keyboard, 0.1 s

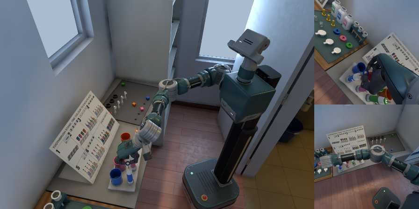R -113 813 508, 1 100 0, -99 1 -12, 7, tips 18 31 107, 18 61 108, 7 45 62, -10 43 56, -22 42 51. Base. Camera 1002, 2 66 75, 100 -2 0

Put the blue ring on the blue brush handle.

> f2 x7 thumb -2 0 0
